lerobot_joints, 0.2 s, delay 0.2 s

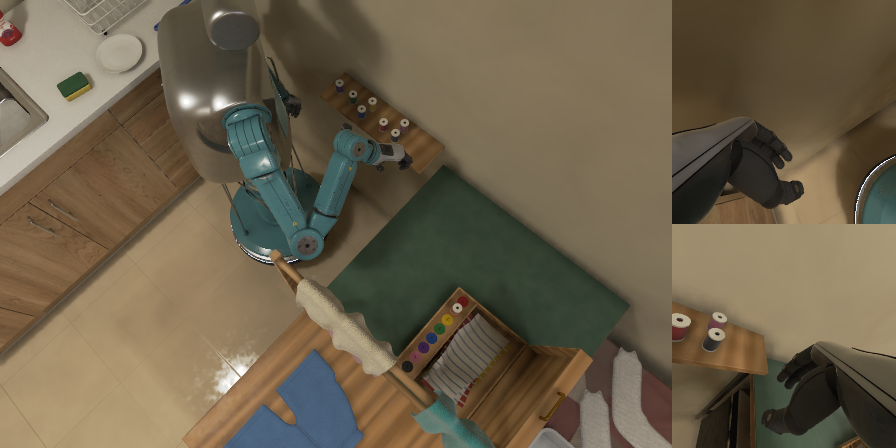R joints 14 44 -11 141 26 -96 41, 410 -276 988, 7 -1 -100, 99 -7 7, 42, tips 15 18 125, 21 76 126, 4 76 126. L joints 2 34 -66 65 -11 -39 118, 163 293 513, -26 -21 -94, -72 -60 34, 30, tips 15 -24 124, 21 -69 125, 4 -69 125. Torso joints 346. Base. Camera 161 -876 2226, 4 35 -94, 97 -25 -6
{"right_j1.pos": 13.9, "right_j2.pos": 43.6, "right_j3.pos": -10.6, "right_j4.pos": 140.8, "right_j5.pos": 25.8, "right_j6.pos": -95.8, "right_j7.pos": 41.2, "right_grip.pos": 44, "right_thumb_x.pos": 15.0, "right_thumb_y.pos": 18.4, "right_thumb_z.pos": 124.5, "right_index_x.pos": 21.2, "right_index_y.pos": 75.5, "right_index_z.pos": 125.8, "right_middle_x.pos": 4.1, "right_middle_y.pos": 75.7, "right_middle_z.pos": 125.8, "left_j1.pos": 1.8, "left_j2.pos": 33.6, "left_j3.pos": -66.4, "left_j4.pos": 64.7, "left_j5.pos": -11.0, "left_j6.pos": -38.9, "left_j7.pos": 118.3, "left_grip.pos": 31, "left_thumb_x.pos": 15.1, "left_thumb_y.pos": -24.4, "left_thumb_z.pos": 124.1, "left_index_x.pos": 20.9, "left_index_y.pos": -69.3, "left_index_z.pos": 125.5, "left_middle_x.pos": 3.7, "left_middle_y.pos": -69.2, "left_middle_z.pos": 125.4, "t1.pos": 346.0, "forward.pos": 0.0, "left.pos": 0.0, "turn_left.pos": 0.0}

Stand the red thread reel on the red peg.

{"right_j1.pos": 22.9, "right_j2.pos": 36.4, "right_j3.pos": -23.3, "right_j4.pos": 141.5, "right_j5.pos": 22.7, "right_j6.pos": -100.3, "right_j7.pos": 39.4, "right_grip.pos": 46, "right_thumb_x.pos": 15.5, "right_thumb_y.pos": 17.8, "right_thumb_z.pos": 124.5, "right_index_x.pos": 21.1, "right_index_y.pos": 75.7, "right_index_z.pos": 125.8, "right_middle_x.pos": 4.2, "right_middle_y.pos": 74.9, "right_middle_z.pos": 125.7, "left_j1.pos": 1.8, "left_j2.pos": 33.6, "left_j3.pos": -66.4, "left_j4.pos": 64.7, "left_j5.pos": -11.0, "left_j6.pos": -38.8, "left_j7.pos": 118.3, "left_grip.pos": 31, "left_thumb_x.pos": 15.2, "left_thumb_y.pos": -24.2, "left_thumb_z.pos": 124.1, "left_index_x.pos": 20.9, "left_index_y.pos": -69.4, "left_index_z.pos": 125.5, "left_middle_x.pos": 3.7, "left_middle_y.pos": -69.2, "left_middle_z.pos": 125.4, "t1.pos": 346.0, "forward.pos": -0.1, "left.pos": -0.1, "turn_left.pos": 0.0}
